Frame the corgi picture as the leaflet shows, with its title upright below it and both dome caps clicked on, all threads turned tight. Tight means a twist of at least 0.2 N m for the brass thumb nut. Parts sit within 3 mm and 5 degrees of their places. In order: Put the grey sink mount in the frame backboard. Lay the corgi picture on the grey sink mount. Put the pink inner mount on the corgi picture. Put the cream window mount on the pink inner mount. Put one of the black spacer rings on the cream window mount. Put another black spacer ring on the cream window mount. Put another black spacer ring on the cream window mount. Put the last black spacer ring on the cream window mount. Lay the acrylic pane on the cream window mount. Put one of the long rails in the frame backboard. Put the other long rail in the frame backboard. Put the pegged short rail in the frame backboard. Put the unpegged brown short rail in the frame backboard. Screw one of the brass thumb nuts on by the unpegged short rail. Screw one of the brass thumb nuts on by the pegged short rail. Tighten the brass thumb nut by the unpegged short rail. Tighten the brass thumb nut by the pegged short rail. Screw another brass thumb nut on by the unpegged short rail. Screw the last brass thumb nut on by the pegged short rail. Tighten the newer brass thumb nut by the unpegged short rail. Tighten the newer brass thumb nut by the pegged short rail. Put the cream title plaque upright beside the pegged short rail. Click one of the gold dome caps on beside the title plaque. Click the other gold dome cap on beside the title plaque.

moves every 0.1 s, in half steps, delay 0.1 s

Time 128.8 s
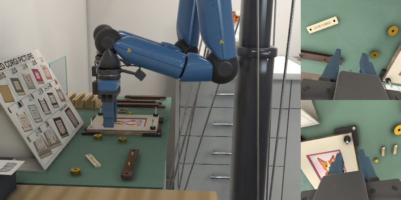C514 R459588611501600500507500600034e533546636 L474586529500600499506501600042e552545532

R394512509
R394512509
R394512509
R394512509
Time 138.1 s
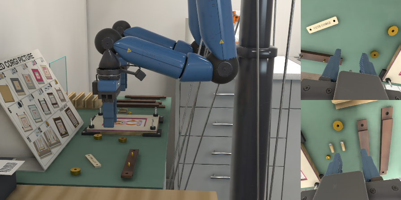C514 R474586649500600500506500600042e551546638 L474587529500600499506500600042e552545532

R500500500
hold
R496500500 L496500500 B498500500
R490500501 L490500501 B496500500
R486500503 L484500503 B493500500
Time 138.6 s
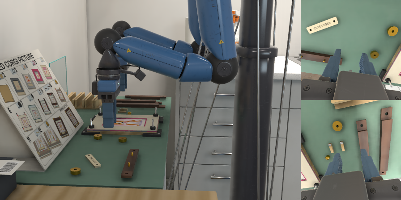C514 R474586649500600500507500600042e551546638 L474587529500600499506501600042e552545532

R482498503 L482498503 B490501500
R478498502 L478498502 B487501500
R476498502 L476498502 B486500500
R474500502 L474500502 B486500500
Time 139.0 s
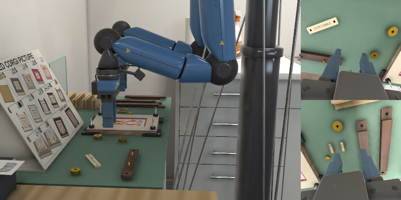C514 R474586649500600500507500600042e551546638 L474586529500600499506501600042e552546531

R472500504 L474500504 B487501500
R474500504 L476500504 B488501500
R478500502 L478500502 B489500500
R484500501 L482500501 B492500501
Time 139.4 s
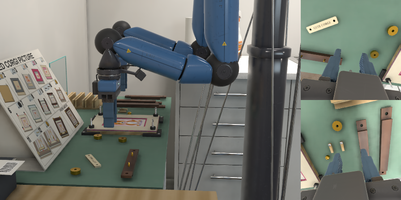C514 R474586649500600500507500600042e551547638 L474587529500600499506501600042e552546531

R490498501 L490498501 B495500501
L494498500
hold
hold
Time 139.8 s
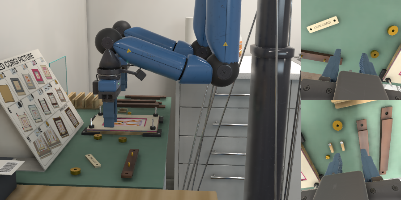C514 R474586649500600500506500600042e551547638 L474586529500600499506501600042e552546530

hold
L502500500
hold
hold
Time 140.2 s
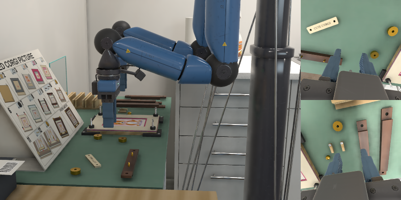C514 R474586649500600500506500600042e551547638 L474587529500600500506500600042e552546530

hold
hold
R490494503500494502483 L502500496500506500500
R478486505500486504500 L505502492500514500500
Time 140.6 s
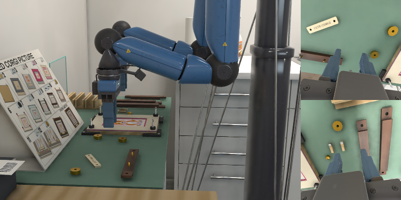C514 R474586649500600500506500600042e551547638 L474587529500600499506501600042e552546530

R465478510500478504500 L509504485500522500500
R453474515500472506500 L509506481500528500500
R445470516501468508500 L511506479500532500500
R441468516501466508500 L513506479500536500500
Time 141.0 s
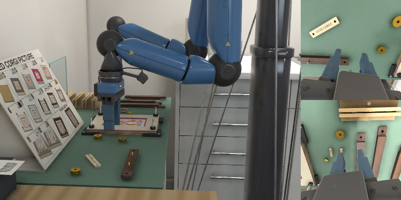C514 R465581652496600500487500599025e545546639 L476588525500600500525500597042e553546531

R441466518501466508500 L513506479500536500500
R443466518501466510500 L512506477500536500500
R443466516501466510500 L512506477500536500500
R443466516501464508500 L513506479500536500500
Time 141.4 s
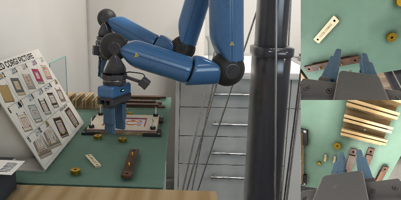C514 R452574655489599498462498592025e533544642 L479589520500600500551500586042e556546532

R443466516501464508500 L513506479498536500500
R443466516501466508500 L512506477498536500500
R445466516501466508500 L512506477500534500500
R445466516500464506500 L512506477500534500500
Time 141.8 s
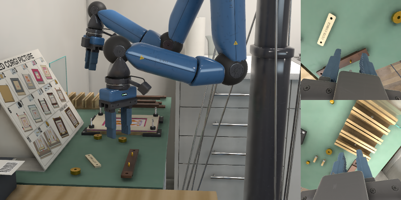C514 R439566659485599495438495578025e522540645 L481591515500600500572500569042e558546533

R447468514500464506500 L513506479500536498500
R447468516498466506500 L513506479500536498500
R449470515498466504500 L512506477500536500500
R449470513498464502500 L512508477500536500500
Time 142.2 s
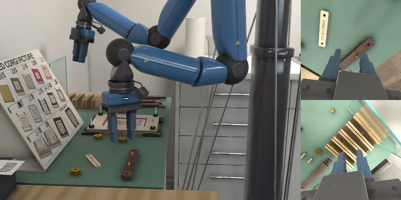C514 R427559662483598490420492559025e510534649 L484592510500600500588500547042e559546534

R453474511498464500500 L512508477498536500500
R455478511498466498500 L512506477498536500500
R457484511498466496500 L513504479500536500500
R457488511498466494500 L513506479500534500500
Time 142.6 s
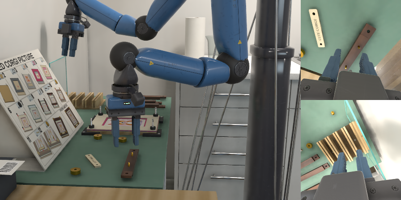C514 R417554665488598484406494535025e498525654 L487594505500600500598500520042e560545536

R459494511498468494500 L513506479500532500500
R462496509498470494500 L511508481500530500500
R474498506498478494500 L507516487500520500500
R482498505498486498500 L506522494500510500500
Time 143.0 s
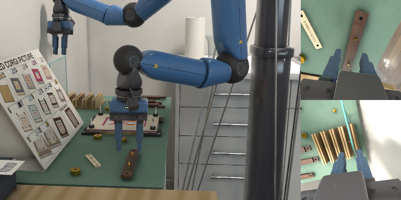C514 R408553667497598480401500511025e486513657 L489596501500600500600500497042e560545537

R492498503500492500500 L502516496
L502504498498502500500
hold
L500500502500500500500
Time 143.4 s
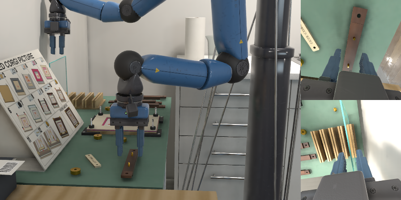C514 R406553667499598479400500506025e483509658 L490598500500600500600500493042e560545537

R500502500
R500512500500502500500
R502522500
R502528500
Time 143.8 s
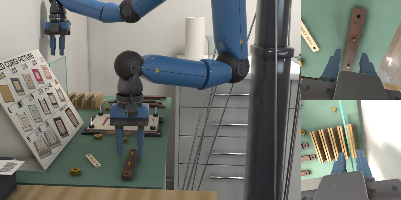C514 R406555667499598479400500507025e483509658 L490598501500600500600500493042e561545537

R502530500
R500528500
R500522500
R500512500
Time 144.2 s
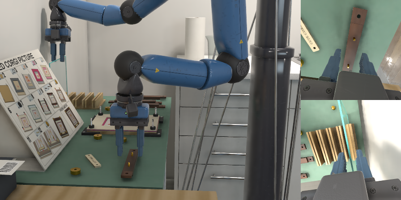C514 R407561667499598479400500507025e484510658 L490598501500600500600500493042e561545537

hold
hold
R500498500500500500475
hold
hold
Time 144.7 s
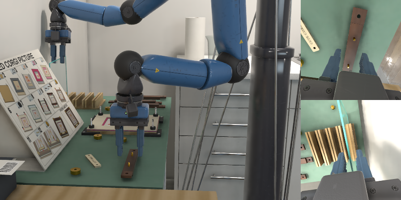C514 R407562667499598479400500507025e484510658 L490598501500600500600500493042e561545537

hold
hold
hold
R502496500
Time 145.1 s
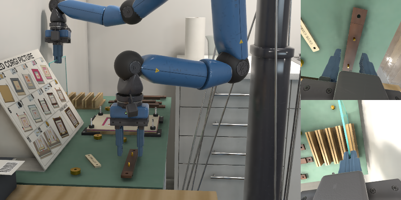C514 R407562667499598479400500507003e484510658 L490598501500600500600500493042e561545537

R500482500
R500466500
R500458500
R502460500498502500500
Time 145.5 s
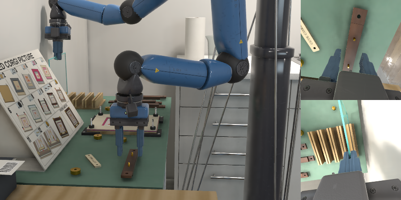C514 R407558667499598479400501507003e484510658 L490598501500600500600500493042e561545537

R502468500496506500500
R504474500492510503500
R508472499484516507500
R510468499480522507500
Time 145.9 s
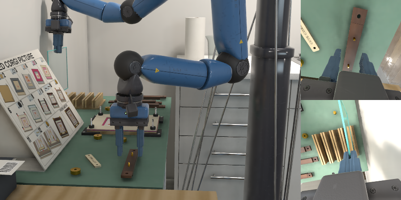C514 R407551667496597475401499513003e484510659 L490598501500600500600500493042e561545537

R514468497476526506500
R516470493474528506500
R517478487472526504500
R519482481472524500500
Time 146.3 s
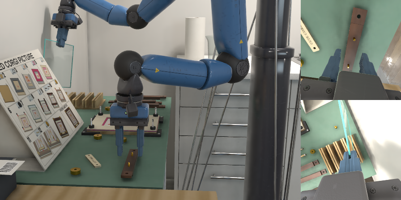C514 R410544666484590460406499533003e489515662 L490598501500600500600500493042e561545537

R523488480472524498500
R527490478472524496500
R531494478472522494500
R535496478469522492500
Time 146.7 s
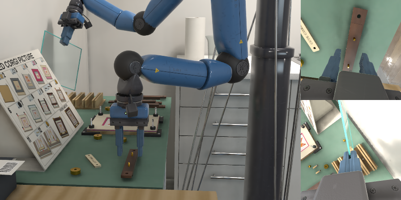C514 R415542662477580444414510549003e496521663 L490598501500600500600500493042e561545537

R542502475469520490500
R546506475471520488500
R550510475471518486500
R554514474471516484500
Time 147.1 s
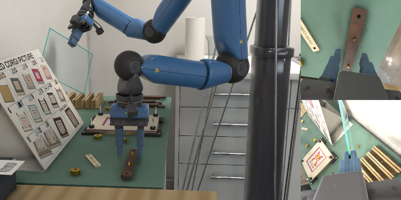C514 R425543656473568432424529558003e506529662 L490598501500600500600500493042e561545537

R558518472471516482500
R562520472471516480500
R564522470471514480500
R566524467471512480500
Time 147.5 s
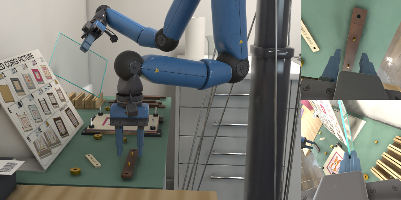C514 R438547650473555421437552558003e519537658 L490598501500600500600500493042e561545537

R566528464472510478500
R565532460472510476500
R563536454472508476500
R563540450472508476500
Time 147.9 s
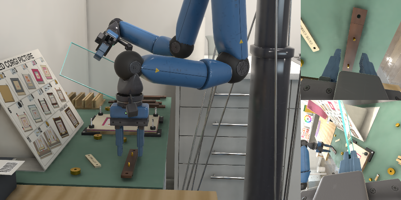C514 R453554641474542413453573550003e533543651 L490598501500600500600500493042e561545537

R560546444472508474500
R558550440472508474500
R558554436474508474500
R556558434474508476500
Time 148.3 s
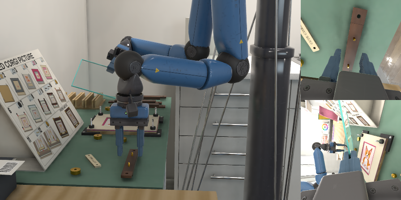C514 R466565629475528407472590535003e547546642 L490598501500600500600500493042e561545537

R554562432474508474500
R552560432474506474500
R546556439478506477500
R539550451483506481500
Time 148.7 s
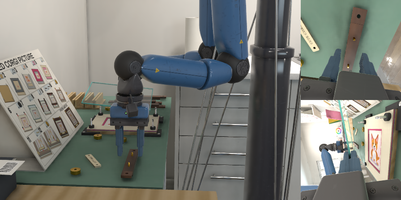C514 R477578613474515405493598518003e560546635 L490598501500600500600500493042e561545537

R524542470487504487500
R511532487
R504518496498500498500
hold
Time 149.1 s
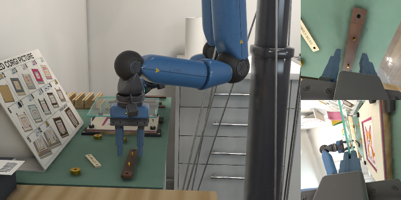C514 R482587608472510404501599510003e563546633 L490598501500600500600500493042e561545537

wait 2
R500498500
hold
R500504500
R498512500
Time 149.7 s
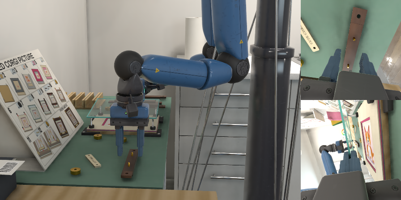C514 R482587608472510404501599510003e563546634 L490598501500600500600500493042e561545537

R498516500498500502500
R500520500
R500522500500500498500
R500520500
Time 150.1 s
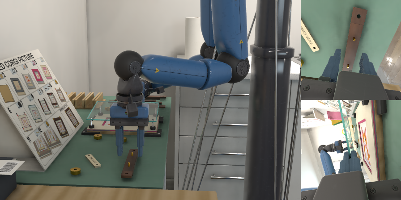C514 R482591607473509404500600510003e561546635 L490598501500600500600500493042e561545537

R500514500
hold
hold
hold
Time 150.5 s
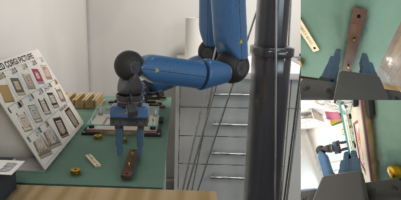C514 R481594607473510404501600510003e559546635 L490598501500600500600500493042e561545537

R500498500500500500510
R500498500500500500506
hold
hold
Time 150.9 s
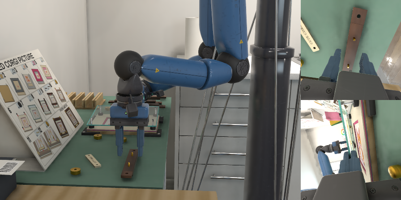C514 R481594607473510404501599510008e560546635 L490598501500600500600500493042e561545537

hold
hold
R500502500502500500500
R500506500506500500500
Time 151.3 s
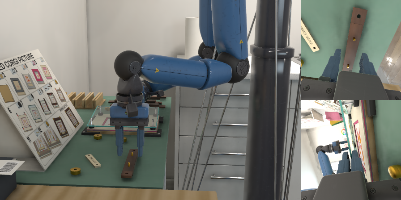C514 R481594607473510404501599510008e560546635 L490598501500600500600500493042e561545537

R500510500512500497500
R502514500518500495500
R502512500518500495500
R500510500514500495500
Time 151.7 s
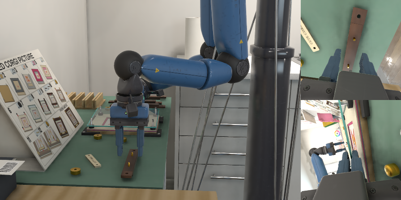C514 R481597607473521406503598520008e561546635 L490598501500600500600500493042e561545537

R501506508508500497500
R502502524504500500500
R502494536
R503482538 L500498500
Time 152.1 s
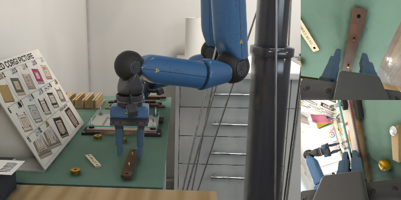C514 R482598611473526407505596526008e562546634 L490598501500600500600500493042e561545537

R503468538506498498534
R505460540518496497500
R505464540528496496500
R505478538534496494500
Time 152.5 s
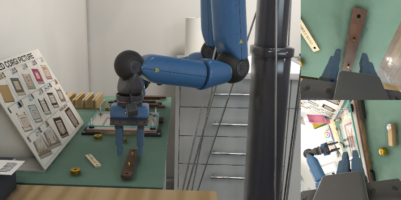C514 R483591620475535410506594535016e562546633 L490598501500600500600500493042e561545537

R505490538536494494500
R505498538536494494500 L500500500
R505502538536496494500
R507506538536496494500
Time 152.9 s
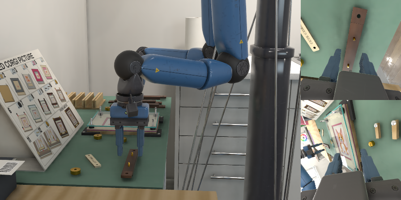C514 R484589628481560422509580559042e563546632 L490598501500600500600500493042e561545537

R507508538538494493500
R507508540538494493500
R507508540536496494500
R507510540536496492500
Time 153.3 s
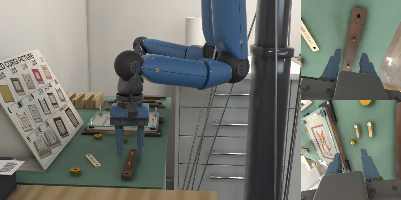C514 R485590637487580441510560580042e563546633 L490598500500600500600500493042e561545537

R507512542538496491500
R505512542538496493500
R507512542538496493500
R507514542538496493500
